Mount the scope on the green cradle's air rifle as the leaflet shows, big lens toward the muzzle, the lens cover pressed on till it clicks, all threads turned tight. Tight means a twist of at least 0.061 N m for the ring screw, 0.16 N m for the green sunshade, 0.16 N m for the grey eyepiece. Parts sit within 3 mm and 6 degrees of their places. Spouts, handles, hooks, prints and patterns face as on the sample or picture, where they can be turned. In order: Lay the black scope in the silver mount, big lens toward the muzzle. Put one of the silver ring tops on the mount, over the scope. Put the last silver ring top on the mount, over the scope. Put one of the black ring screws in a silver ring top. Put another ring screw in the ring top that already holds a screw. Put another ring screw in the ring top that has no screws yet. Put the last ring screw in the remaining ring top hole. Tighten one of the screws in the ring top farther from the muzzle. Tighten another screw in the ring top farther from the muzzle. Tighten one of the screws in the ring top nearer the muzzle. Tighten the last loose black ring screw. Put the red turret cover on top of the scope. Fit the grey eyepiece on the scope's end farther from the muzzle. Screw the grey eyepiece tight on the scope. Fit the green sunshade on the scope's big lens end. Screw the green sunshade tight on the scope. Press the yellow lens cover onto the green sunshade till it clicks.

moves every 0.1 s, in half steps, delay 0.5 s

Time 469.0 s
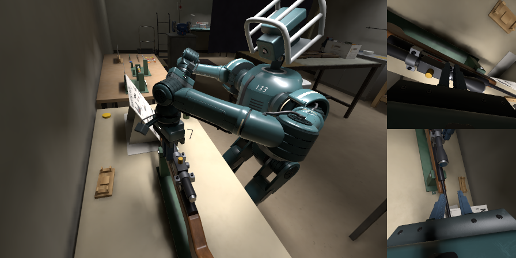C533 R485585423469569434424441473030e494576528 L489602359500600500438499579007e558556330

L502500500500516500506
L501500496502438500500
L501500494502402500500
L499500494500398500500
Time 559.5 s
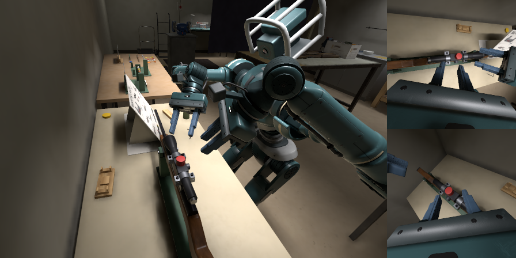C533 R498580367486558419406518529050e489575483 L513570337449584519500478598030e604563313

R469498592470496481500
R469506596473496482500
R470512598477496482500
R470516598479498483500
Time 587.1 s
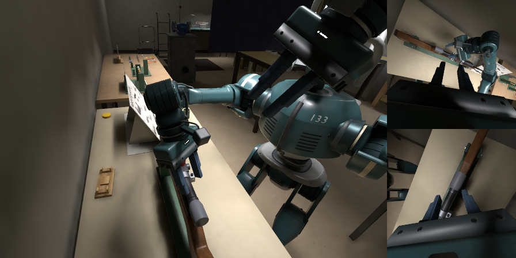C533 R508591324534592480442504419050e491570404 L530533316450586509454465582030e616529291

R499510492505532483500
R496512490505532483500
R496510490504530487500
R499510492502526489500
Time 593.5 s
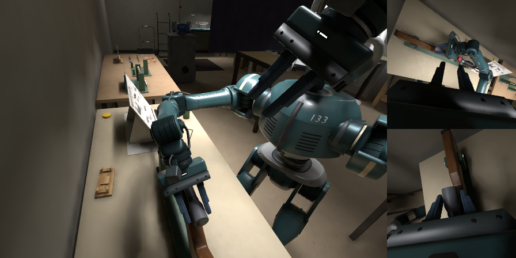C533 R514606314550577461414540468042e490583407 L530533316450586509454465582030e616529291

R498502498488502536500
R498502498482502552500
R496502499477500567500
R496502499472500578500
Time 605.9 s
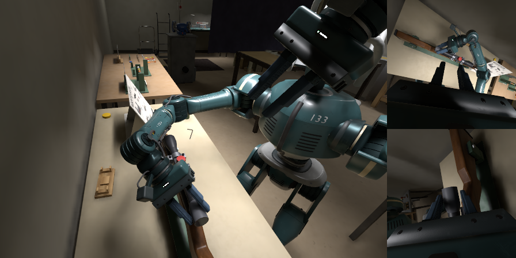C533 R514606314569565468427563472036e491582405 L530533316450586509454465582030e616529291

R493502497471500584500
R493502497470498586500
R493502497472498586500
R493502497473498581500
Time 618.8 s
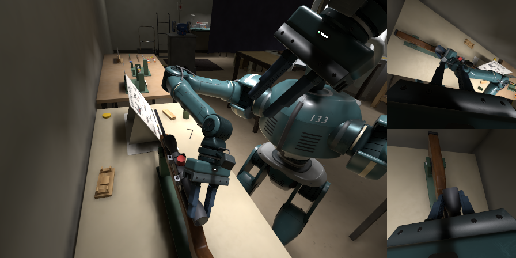C533 R513606313473569433424442471035e489557414 L531533316449586509454465582030e616529291

R498502500511500470500
R500502500517500453500
R502502502522500438500
R502502502526500427500
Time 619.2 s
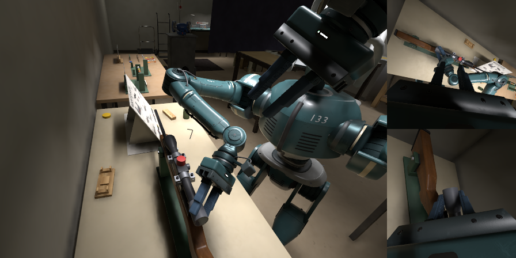C533 R513606313456551426444420478042e490559410 L530533316450586509454465582030e616529291

R504500501529500418500e491540506
R506500501530500414500
R509502503530500412500
R509500503528498414500
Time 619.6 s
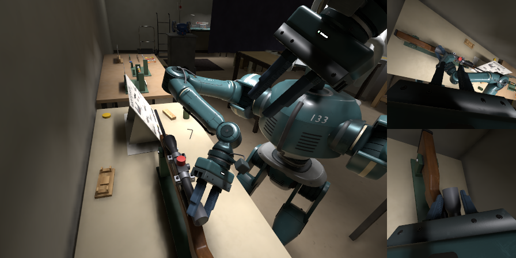C533 R512606313472568433425441471042e489558415 L530533316449586509454465582030e616529291

R507498503526498425500
R506498501522500438500
R504498499515500455500
R502500500509500470460
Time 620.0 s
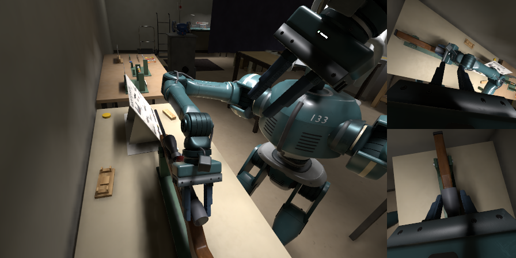C533 R513606313521584451406503466042e488567413 L530533316450586509454465582030e616529291

R500500500504500489460
R500500500497500509460
R498502500489502532500
R498502498483502547500
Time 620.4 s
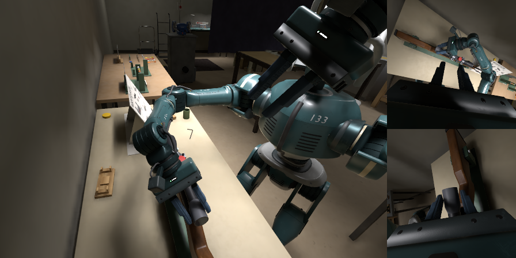C533 R514606314563570466423556471042e490576406 L530533316450586509454465582030e616529291

R496502499478500562500
R496502499474500575500
R494502499473500581500
R494502499471500584500
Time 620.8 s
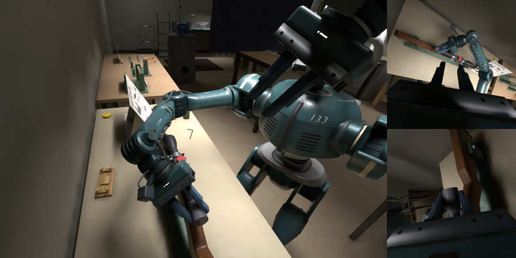C533 R514606314565568466424558472035e489576407 L530533316450586509454465582030e616529291

R493502497471500584500
R494502499473498581500
R494500499476498575500
R493500497478500564500
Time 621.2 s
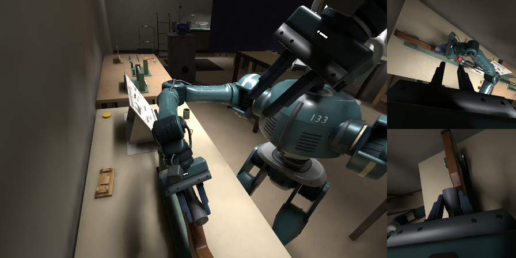C533 R514606313525584452406508466035e488565415 L531533317450586509454465582030e616529291

R495498497483500547500
R498500498489500532500
R498500498495500517500
R498500498499500506500
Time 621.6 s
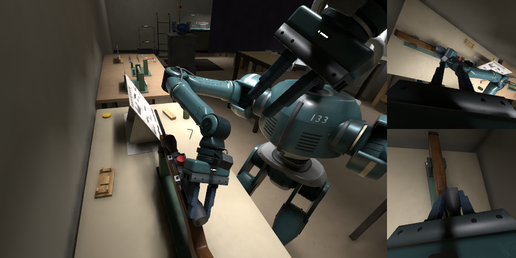C533 R513606313475570433422444471035e489558414 L531533316449586509454465582030e616529291

hold
hold
R498500498503500491510
R500502498507500481507
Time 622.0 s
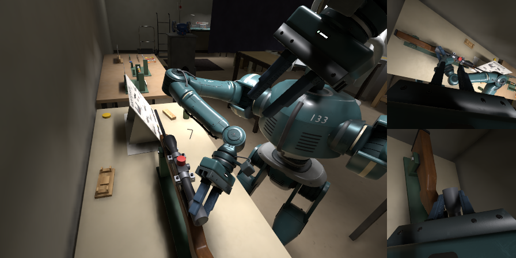C533 R513606313455550426444420479035e490560410 L530533316450586509454465582030e616529291

R500504500513500465500
R500502502518500450500
R502502502523500433500e496490525
R504502501528500422500e495508517
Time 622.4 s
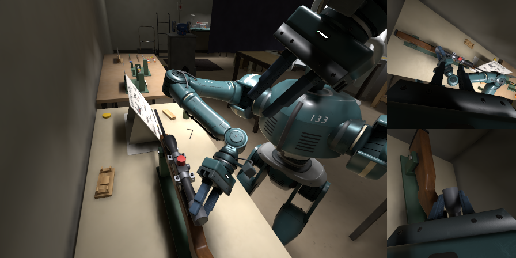C533 R513606313455550426444420479035e490560410 L531533317449586509454465582030e616529291

R506500501528498414500e490548504
R509502503530498410500
R507502503530498412500
R509498503529498418500
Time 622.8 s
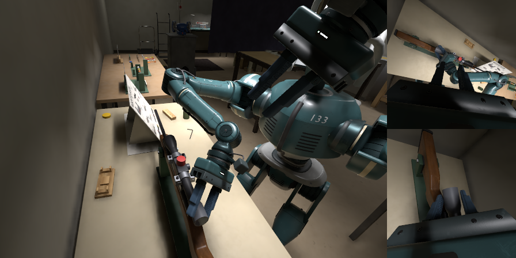C533 R512606313474570433423443471042e489558415 L530533316449586509454465582030e616529291

R506498501525500429500
R504498501520500440500
R502498502515500457500
R502500500508500476460
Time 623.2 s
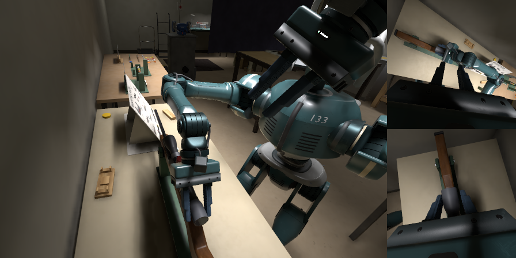C533 R513606313525584452406509466042e488569413 L530533317450586509454465582030e616529291

R502500500502500498460
R500500500495500517461
R498502500488500536500
R498502498482500552500
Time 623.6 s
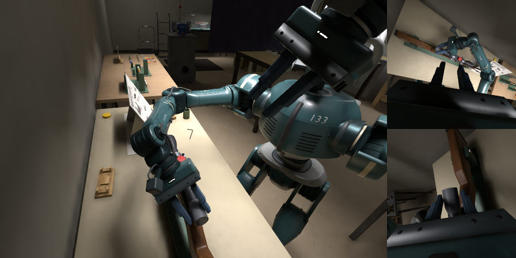C533 R514606314565568466424559472042e490577406 L530533316450586509454465582030e616529291

R496504499477500567500
R496504499472500578500
R494502499471500582500
R493502497471500584500
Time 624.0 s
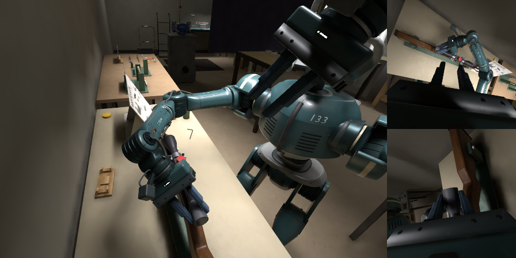C533 R514606314563570466422556471035e489575407 L530533316450586509454465582030e616529291

R494504499471500584500
R494502499473498581500
R496498499476498573500
R498496498478498562500
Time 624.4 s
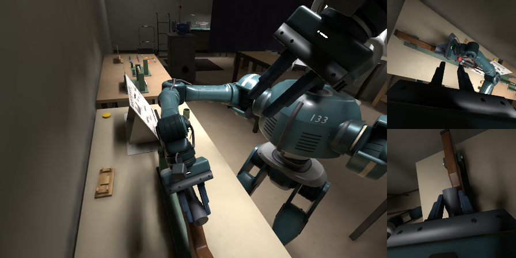C533 R514606313521584450406503465035e488565415 L531533317449586509454465582030e616529291

R500496500485498545500
R502496500491498530510
R502498500497500509507
R500502500504500489500
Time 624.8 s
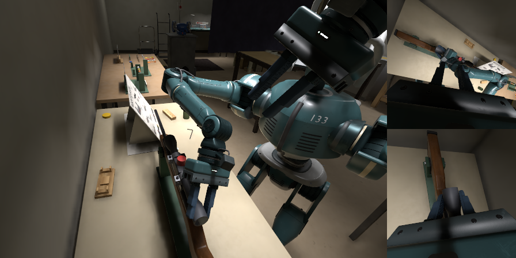C533 R512606313472569433424442472036e489559413 L530533316450586509454465582030e616529291

R496504501513500467500
R498502500520500450500
R502502502524500435500
R504502501526500425500
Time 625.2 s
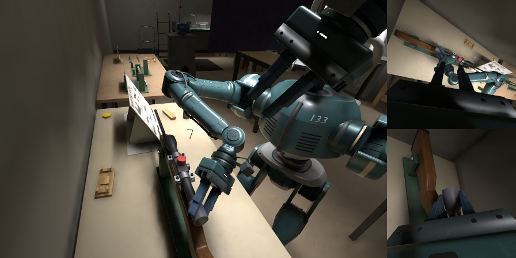C533 R513606313456551426444420478043e490561410 L530533316450586509454465582030e616529291

R504502501529500418500
R509500503530500414500
R509500503528500414500
R509500503527498417500
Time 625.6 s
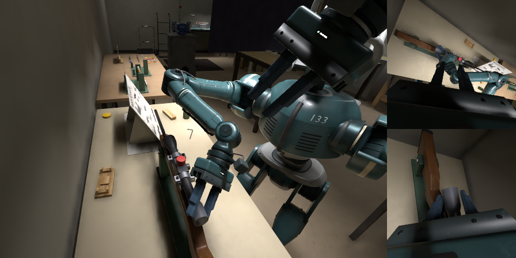C533 R512606313473570433424443471042e489560415 L530533317450586509454465582030e616529291

R506498501524498427500
R504498501522500438500
R502498502517500455500
R502500500510500472460
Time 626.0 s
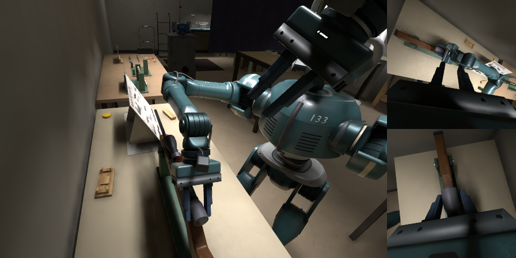C533 R513606313523584451406505466042e488567413 L530533316449586509454465582030e616529291

R502500500503500493460
R500500500496500513460
R498502500489500532490
R498502498483500547490
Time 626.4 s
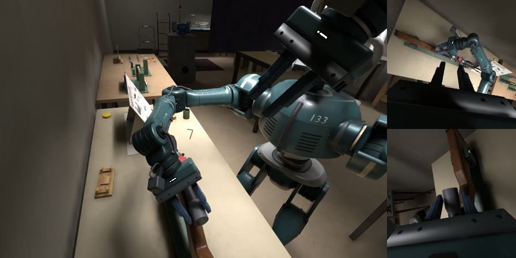C533 R514606314564569466423557472042e490577406 L530533316449586509454465582030e616529291

R496502499476500565490e490452536
R496502499472500578500
R494502499469498584500
R494500499470498586500
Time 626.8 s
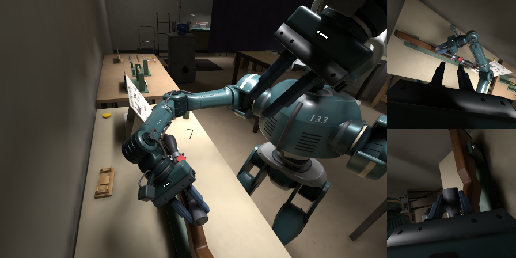C533 R514606314564569466423558472035e489575407 L530533316450586509454465582030e616529291

R494496499470498586500
R494496499471498584500
R496498499474498575500
R498498500479498566500
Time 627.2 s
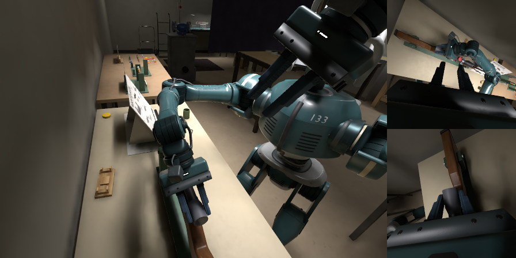C533 R514607313524584452406508466036e488564415 L530533317450586509454465582030e616529291

R498498500483498547500
R500498500489498532500
R500498500495500519500
hold
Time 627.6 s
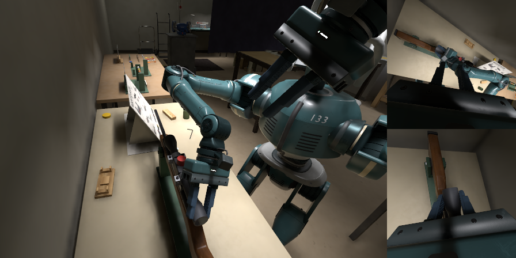C533 R513606313474570434422444471036e490557414 L531533316450586509454465582030e616529291

hold
R500502500503500493510
R500502500507500483507
R498502500513500467500e497486521
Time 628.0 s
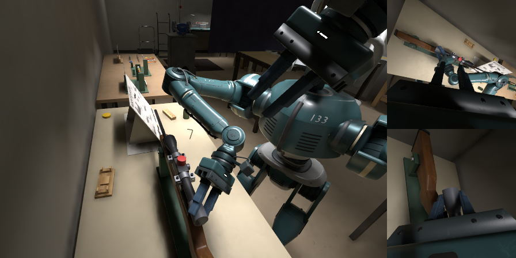C533 R512606313456551426444420479035e490558410 L530533317450586509454465582030e616529291

R500502500518500450500
R502502502524500435500
R502502502526500427500
R504502501527500419500e488550504
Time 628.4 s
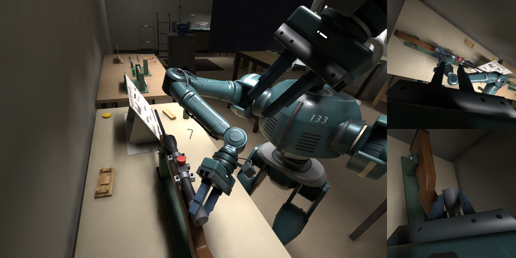C533 R513606313458553427441422477045e490558411 L531533316450586509454465582030e616529291

R507500503530500410500
R509502505530498412500
R508498501527498417500
R506498501524500427500
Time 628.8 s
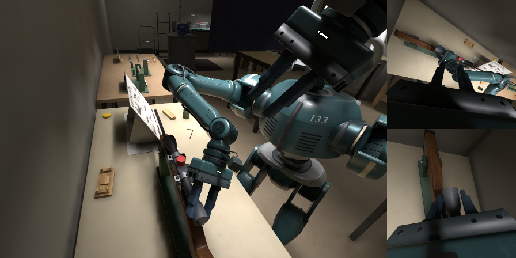C533 R513606313484576438416456468042e489557416 L531533316449586509454465582030e616529291

R504498501520500440500
R504498501515500457500
R502500500510500474460
R500500500503500495460
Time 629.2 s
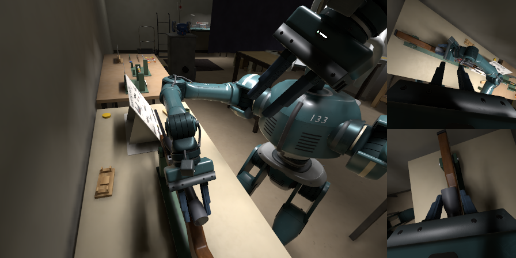C533 R514606314537582456409523466042e488571411 L530533316450586509454465582030e616529291

R500500500494500515461
R498502500487500535500
R498504498482500550500
R496502499477500567500
